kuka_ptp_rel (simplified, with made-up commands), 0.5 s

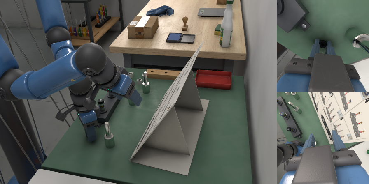R joints 9 12 108 35 -107 -63, 525 -161 215, 20 53 -83, 93 -36 0, 56. L joints -52 14 74 0 -88 91, 353 -134 13, 0 -1 -100, 64 -77 0, 24. Torso joints 761. Base. Camera 743 -810 669, -23 81 -54, 97 24 -7

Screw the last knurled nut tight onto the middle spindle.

L: PTP_REL {A1 -0.01, A2 -0.12, A3 2.95, A4 -0.10, A5 -3.30, A6 1.53}
L: GRIP(0.0)
